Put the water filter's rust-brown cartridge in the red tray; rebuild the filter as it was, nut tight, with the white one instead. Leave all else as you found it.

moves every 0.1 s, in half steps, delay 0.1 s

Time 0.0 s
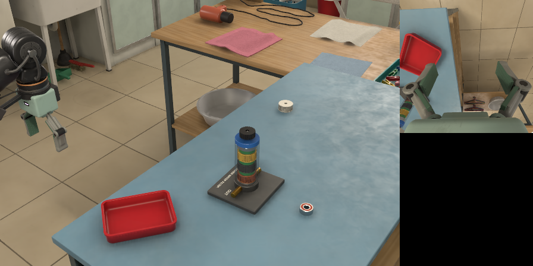C533 R411648480500600500423500564096e393602466

hold
B500497500
B500489500
B500478500
B500467500
B500457500
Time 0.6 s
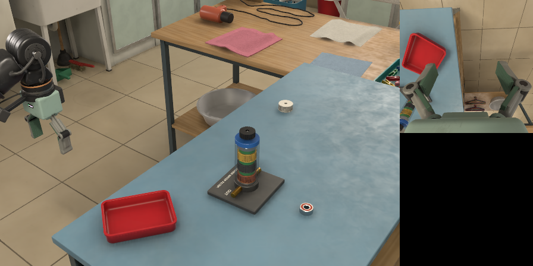C533 R416648476500600500423500564096e397602463

B500448501
B500440501
B500435501
B500432500
B500431500
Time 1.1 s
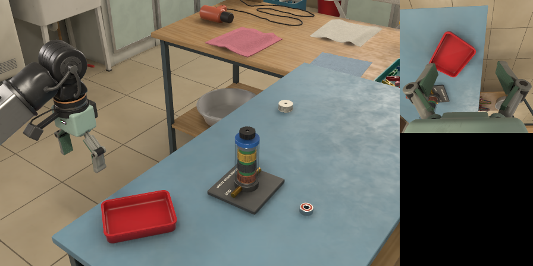C533 R438648458500600500423500564096e418602446

B499431501
B499433501
B500437501
B500443500
B500450500
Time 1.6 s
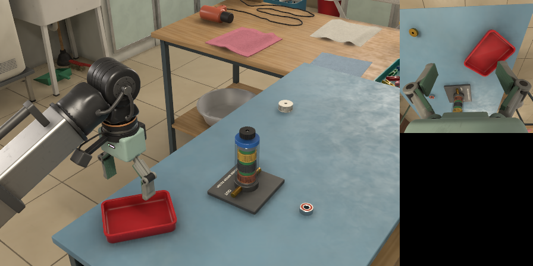C533 R465648436500600500423500564096e444602423

B500459500
B500469500
B500480500
hold
hold
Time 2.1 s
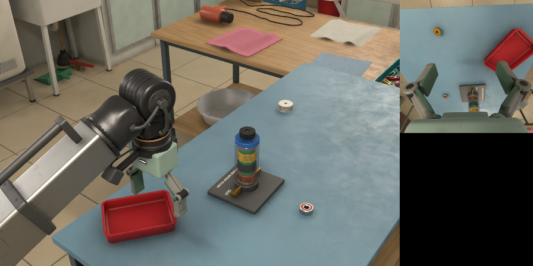C533 R478648424500600500423500564096e460602411

hold
hold
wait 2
R494504506500496500460
R486510513500490500460
R471520529500480500460
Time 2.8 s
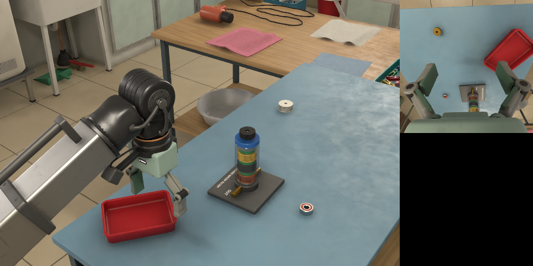C533 R477648425500600500423500564096e460602411

R458528543500472500460
R443536557500462500469
R434542566500456500500
R429546572500452500500
R427550573500450500500
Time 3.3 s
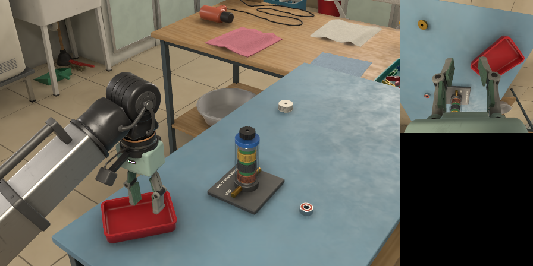C533 R470654433500600500412500548043e453607417

R427550573500450500500
R425548574500450500500
R425548574501450502500
R425548574501450502500
R429548572501452502500
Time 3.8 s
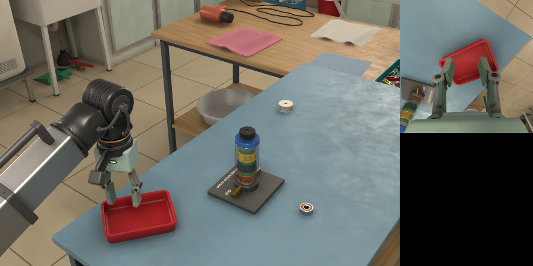C533 R455663447500600499401500516043e440615430

R431550568500454500500
R439552559500458500500
R451554547502464499500
R466550534503472501500
R476542523501480502500
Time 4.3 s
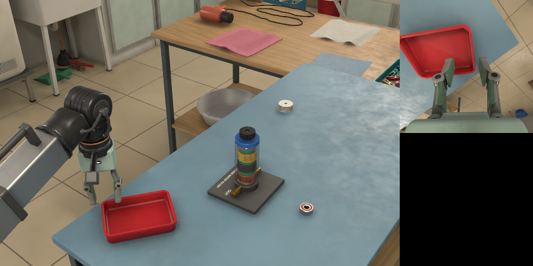C533 R443673460500600499401500486043e429624440

R486528513
R494516506500494500500
R497506502
hold
hold
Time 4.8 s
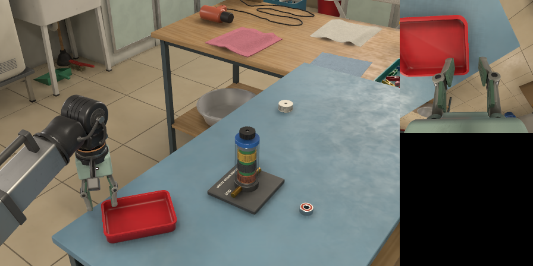C533 R440679463500600500403500478043e427628442

hold
R500512500
R500528500
R500550500
R500564500
R500562500
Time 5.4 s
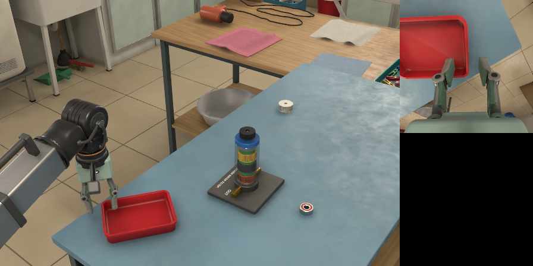C533 R440682463500600500403500477043e427631442

R500550500
R500530500
hold
hold
R500502500500500500460
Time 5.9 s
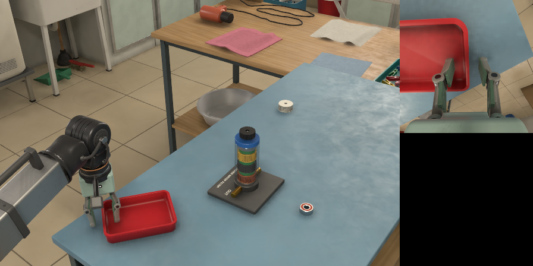C533 R440691463500600500403500477043e427639442

R500502500500500500460
R500500500500500500460
hold
hold
hold
